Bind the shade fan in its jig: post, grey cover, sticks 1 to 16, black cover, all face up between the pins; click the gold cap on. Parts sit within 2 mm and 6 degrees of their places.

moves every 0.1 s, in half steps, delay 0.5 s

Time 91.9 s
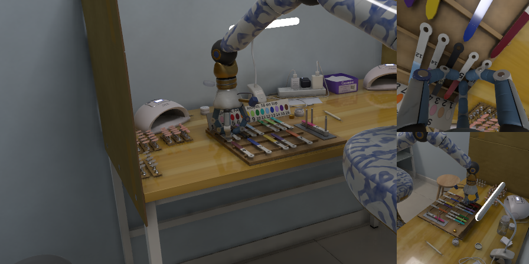C519 R514612565502600501407502464013t500484633i511508633m489508632e564507517

R504486500
R521478496
R542476494501500498500
R569472493500500496500i500497499m500497499
R586472492500500496500
R597474492
R600476491502500496500i499498499m501498499
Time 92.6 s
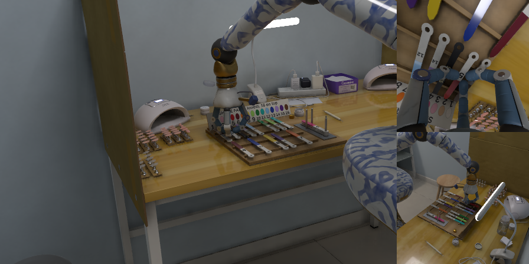C519 R515610565502600501407502464013t500484633i511508633m489508632e565505517

R602476492
R602478492500500496500
R603480494500500496500
R601482493500500496500
R597482496502500496500
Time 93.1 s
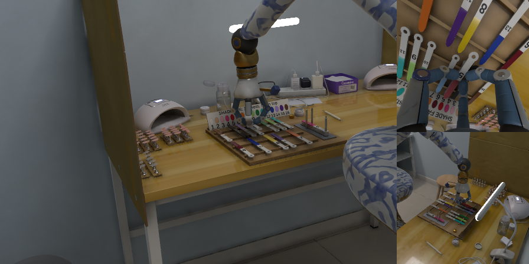C519 R535603563503600502407504464013t500484633i511507633m489507632e577490513

R590484498500500496500
R571490502500500496500
R549494504500500496500
R524496504502500496500
Re493500495
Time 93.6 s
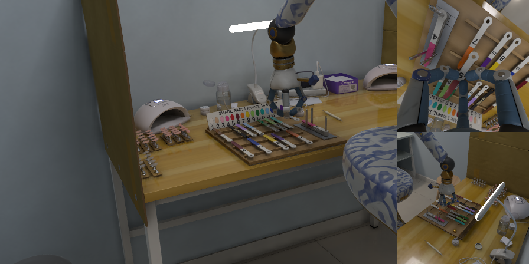C519 R561598561506600503407507464013t500484633i511507633m489507632e591479509

hold
hold
R507502503499500502500
R515504505500498504500
R514508504
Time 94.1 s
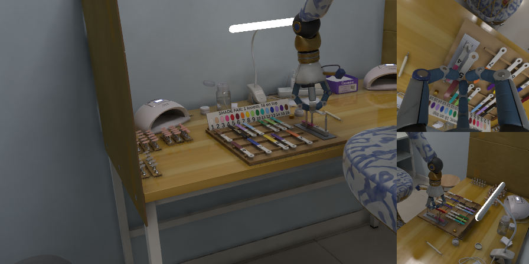C519 R575596562508600504407509464013t500484633i511507633m489507632e595477507

R506510502
R500510500
R500510500
R500508500
R500506500
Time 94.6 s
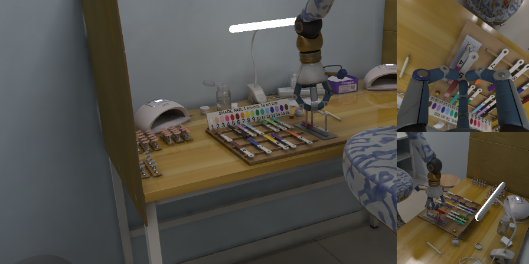C519 R577597562507600504407508464013t500484633i511507633m489507632e596477508

R500504500
R500504500
R500504500
hold
hold
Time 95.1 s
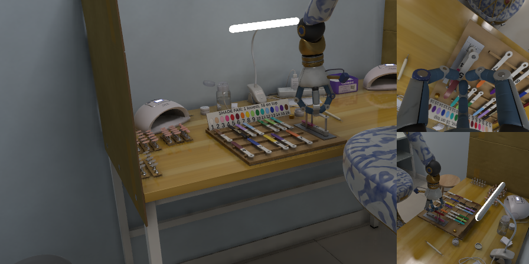C519 R577600562507600504407508463013t500484633i511507633m489507632e596478509

hold
R500512500
R501524498
R501534498
R500536500
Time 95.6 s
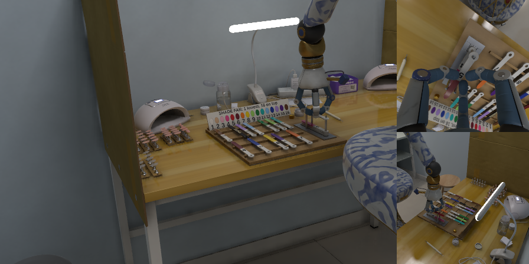C519 R577600562507600504407508463013t500484633i511507633m489507632e595478510

R500530500
R500520500
R501510498t500502499i500499499m500499499
R500504500t500500499i503501500m497500500
Rt500498499i504501500m496501500
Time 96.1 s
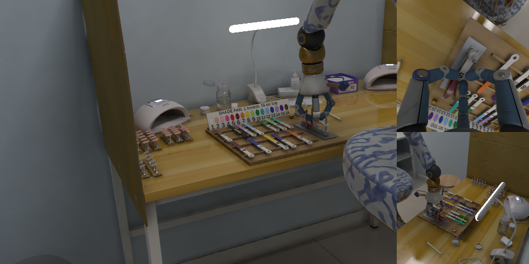C519 R577607562507600504407508463013t500484633i511507633m489507632e593481513

Rt500498500m495501501
Rt500498500i503501500
hold
Rm500501500
hold
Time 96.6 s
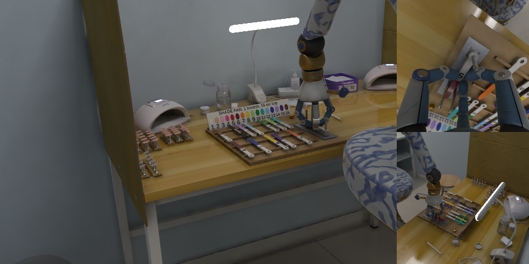C519 R577610562507600504407508463015t500484632i513508632m487508632e593483515

hold
R500492500
R496486498
R479484489
R455488478499500502500
R430490465
R417492455497500503500
R410494450
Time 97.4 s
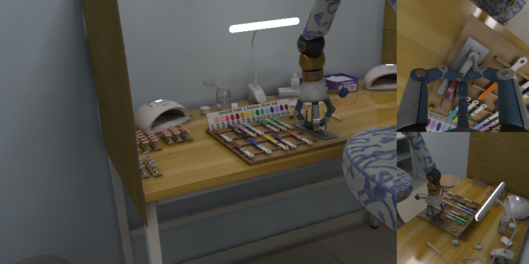C519 R577609562507600504407508463020t500482632i516509632m485509633e593482514

R410498452
R408500450499502502500
R408502450498502504500
R408504450e456514477
R410506450e454516476
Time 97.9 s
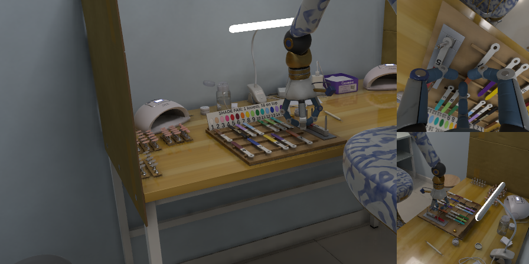C519 R562606554505600503407506463020t500482632i516509632m485509633e586481509

R412508451498500504500e455518478
R419508454
R434510461498500504500
R453512473
R475508487
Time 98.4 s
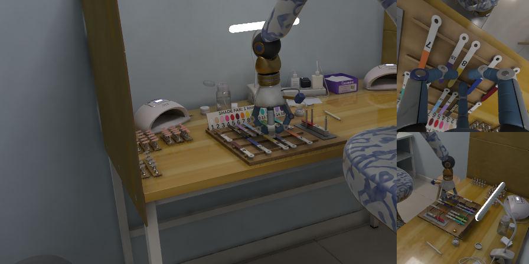C519 R537606541504600502407505464020t500482632i516509632m485509633e574485502

R493502497499500502500
hold
hold
R500500500
hold
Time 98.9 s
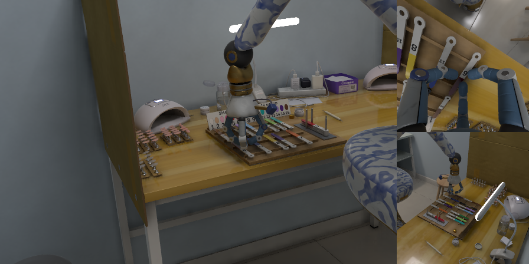C519 R520609531502600501407502464020t500482632i516509632m485509633e566489499

R500504500
R499510502
R499514502
R499512502
R500508500
hold
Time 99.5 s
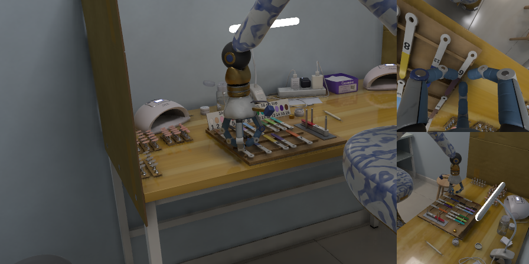C519 R520609531502600501407502464020t500482632i516509632m485509633e567489500

hold
Rt500503500i498499500m502498500
Rt500505500i496498500m504497500
Rm504497500
Rt500504500i496498500m504497500
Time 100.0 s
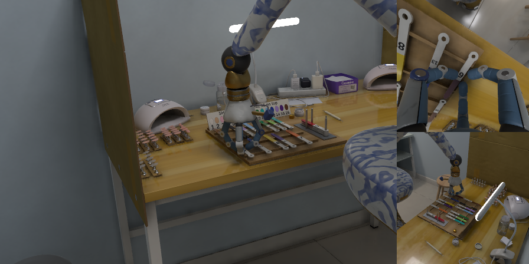C519 R519612531501600501407502464020t500482632i516509632m485509633e565491500

Rt500499500i496497500m500500499
Ri496497500
Ri495496499
Rt500502499i499498498m502498499
R502500501t500503499i499498498m503497499
hold
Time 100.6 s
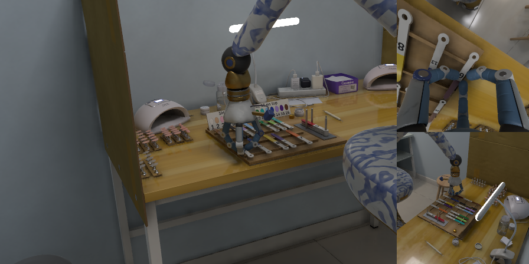C519 R519612531501600501407502464014t500485633i513508633m488508634e566490500

hold
Ri500498499m501498499
hold
hold
R500494500
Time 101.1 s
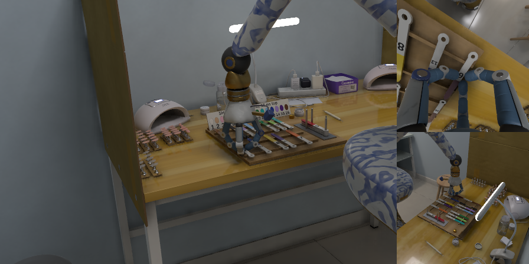C519 R520612531502600501407502464012t500484633i510507633m489507632e566490500

R504486502
R518480510
R536476522501500498500
R561474535502500496500
R579472543500500496500
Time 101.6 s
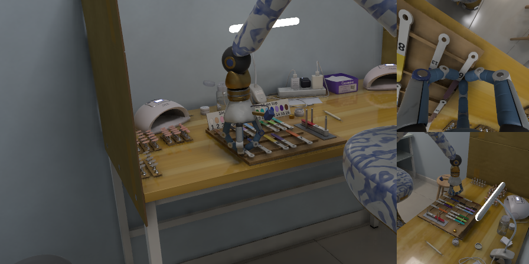C519 R520612531502600501407502464012t500484633i510507633m489507632e566490500

R589474547500500496500
R590478550502500496500
R590478550502500496500
R590478550502500496500
R590480550502500496500
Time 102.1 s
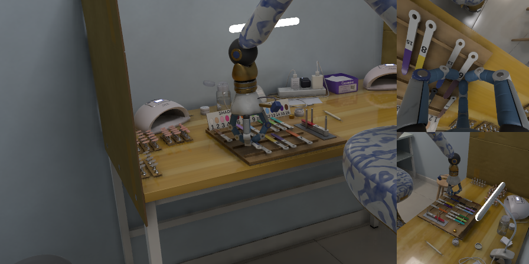C519 R529606537503600501407503464012t500484633i510507632m489507632e574485502

R590482550502500496500
R586482548502500496500
R581484544502500496500e528494506
R564488534502500496500
R542492523502500496500
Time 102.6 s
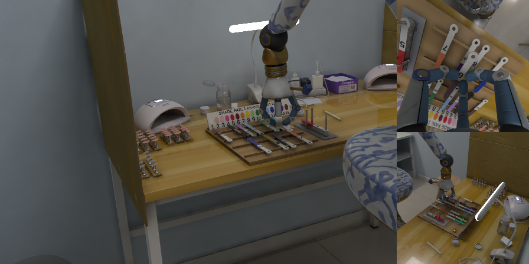C519 R553600550506600502407506464012t500484633i510507632m489507632e586479505

R523496512502500496500
hold
hold
hold
R510502502
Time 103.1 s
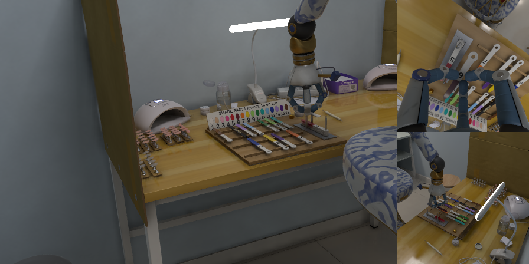C519 R573597561508600504407509464012t500484633i510507632m489507632e594477507

R517504505
R514506504
R504510502
R500512500
R500510500
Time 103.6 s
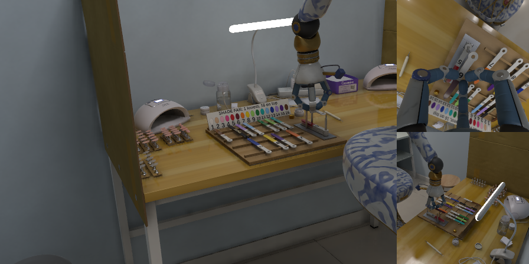C519 R575596562509599504407510464012t500484633i510507632m489507632e594477507

R500508500
R500506500
R500506500
R500504500
hold
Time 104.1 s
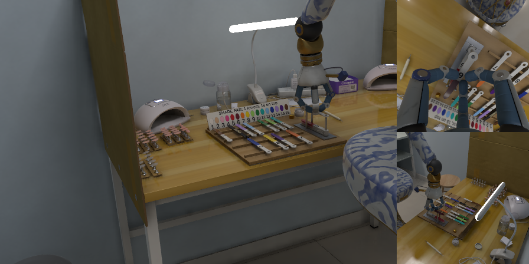C519 R577599562509599504407510464012t500484633i510507632m489507632e594478508

hold
R500496500504500502500
R500494500507500503500
hold
R500500500
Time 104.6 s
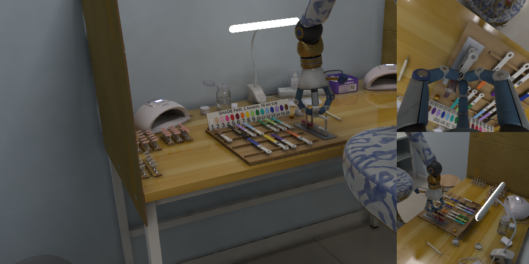C519 R577600562509599504407510464011t500484633i510507632m489507632e594479509

R500504500
R500504500
hold
hold
hold
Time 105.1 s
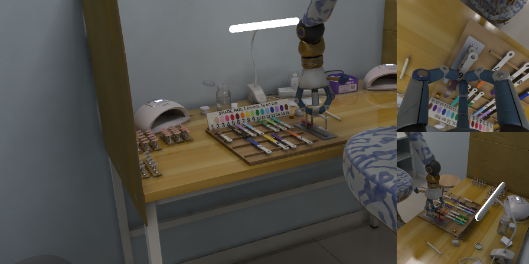C519 R577600562508599507407510465011t500484633i510507632m489507632e594477508

R501520498
R501538498501500498500
R500544500
R500534500i499499499m501499499
R500520500t500501500m500499500
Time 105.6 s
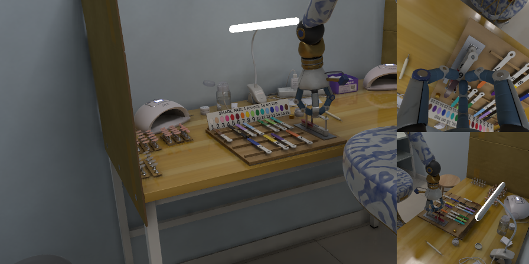C519 R577600562508599507407510465011t500484633i510507632m489507632e594478508

R500506500t500499500i501500500m499500500
Rt500498500i502501500m498501500
Rt500497500i503501500m497501500
Rt500497500i503502500m497502500
Ri504502500m497501500
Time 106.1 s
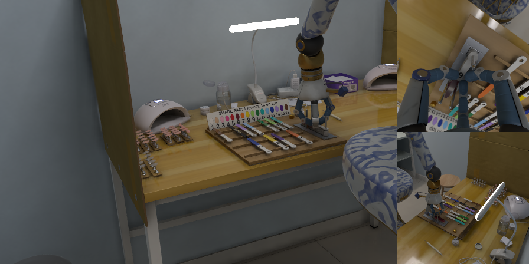C519 R577609562509599508407511465011t500484633i509507632m490507632e591482512

Rt500501500
Ri503500501m498500501
hold
Rt500501499
hold
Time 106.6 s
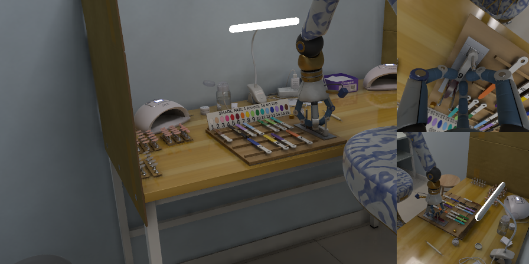C519 R577609562509599508407511465018t500480633i513509632m487509632e590482513

hold
R500494500
R499486497
R485482485497500503500
R467484466496500505500
R450494448493500506500
R441506440492500508500
R450516450492500508500
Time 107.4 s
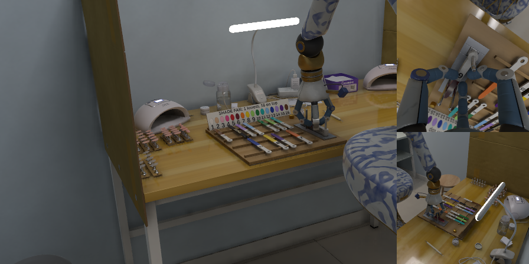C519 R577608562509599508407511465019t500482632i515509633m485509633e591481512

R464520463493500506500
R482514481
R494506493
R500500500499500502500
hold
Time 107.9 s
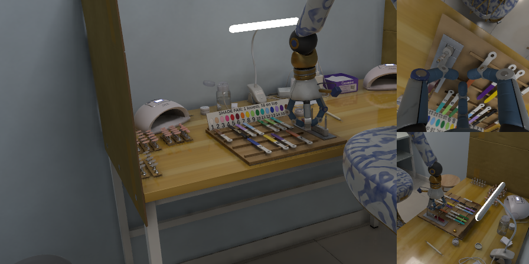C519 R566607551504600503407505464019t500482632i515509633m485509633e589480508

hold
R498506499
R497512501
R497514501500502500500
R500510500
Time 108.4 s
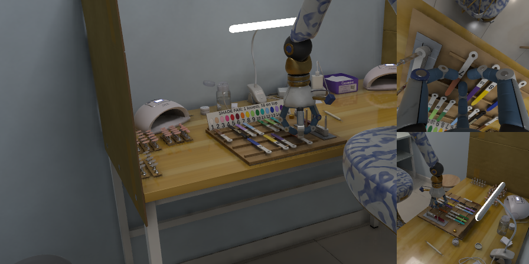C519 R562609548502600501407502464019t500482632i515509633m485509633e588480509

hold
hold
Rt500503500i497499500m503499500
R500500500t500505500i495497500m505498500
Rm505497500
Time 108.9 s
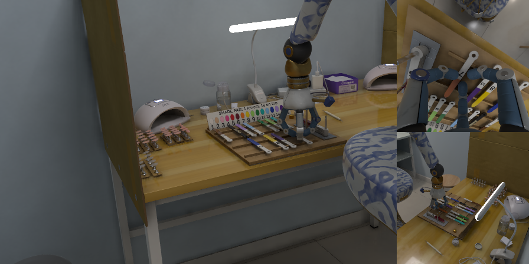C519 R562612548502600500406502465019t500482632i515509633m485509633e587482510

Rt500499500i499499499m500499499
Rt500501498i499498498m501498498
hold
Rt500504498i498498499m502498499
Rt500503499i498498499
Rm502498499
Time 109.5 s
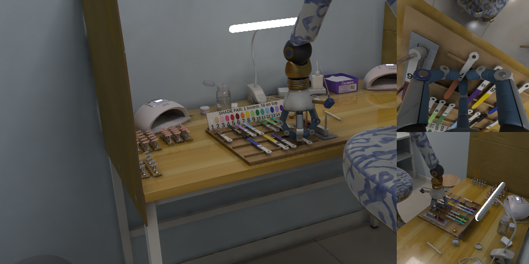C519 R562612548502600500406502465014t500485633i512508634m488508634e587482510

hold
hold
R500494500
R502486501
R508474508501498498500
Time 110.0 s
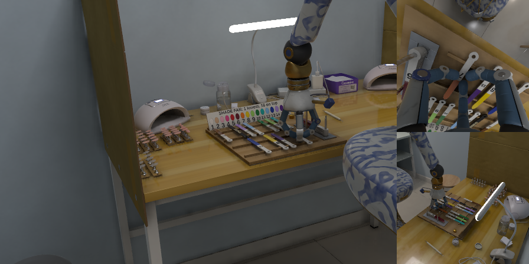C519 R562612548502600500406502465013t500484633i511508632m489508632e587482510

R514464517502498496500
R523454532502500494500
R534448543502500494500
R538452547
R539462545500498496500
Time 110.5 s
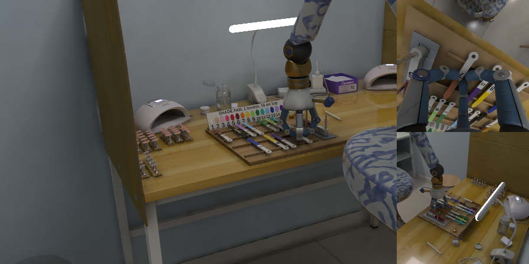C519 R562610548502600501406502465012t500484633i511507632m489507632e588481509

R532476536501498494500
R525492524502500494500
R515500511
R505500504501500498500
hold
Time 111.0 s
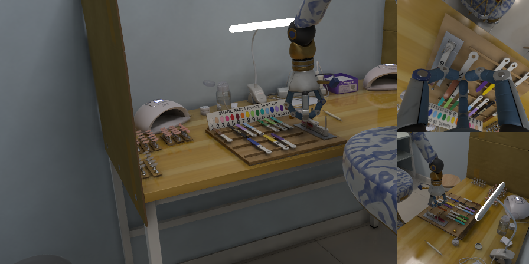C519 R570598557505600502407506464012t500484633i511507632m489507632e595477507

R500500500
hold
R510502502498500506500e506498501
R517502505497500512500
R515506505498500510500
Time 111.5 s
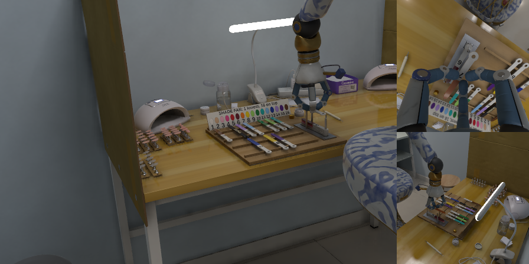C519 R575596562509600503407509464012t500484633i511507632m489507632e595477508

R506508502
R498510499
R500510500
R500510500
R500506500
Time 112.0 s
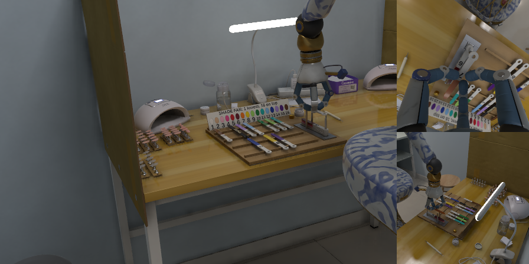C519 R577597562504600502407504464012t500484633i511507632m489507632e598477509

R500504500
R500504500
R500504500
hold
hold
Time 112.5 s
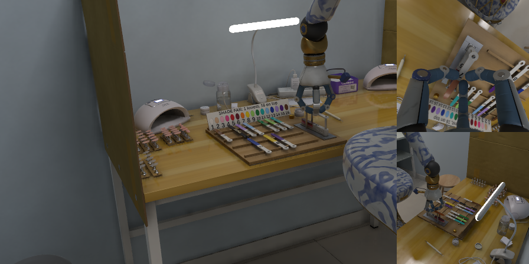C519 R577600562503600501407503464012t500484633i511507632m489507632e597478510

hold
R500518500
R500534500
R500538500
R500530500
